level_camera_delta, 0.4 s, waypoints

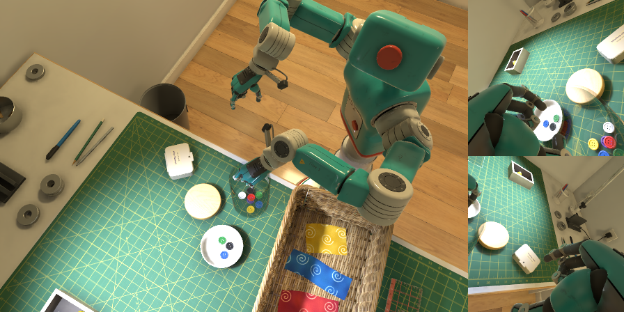R -15 781 496, 4 99 -14, -95 0 -31, 34, tips 10 1 82, 10 61 83, 4 29 49, -6 26 44, -14 26 40. L -10 872 356, -6 99 13, 90 0 43, 18, tips 10 -12 72, 11 -50 73, 4 -29 49, -6 -26 44, -14 -26 39. Camera 1060, -5 91 42, 100 5 0

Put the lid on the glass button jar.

R428635444459482490498t500501500i500499500m500500500r500500500l500500500 L486467476507493504499t500500500i500500500m500500500r500500500l500500501
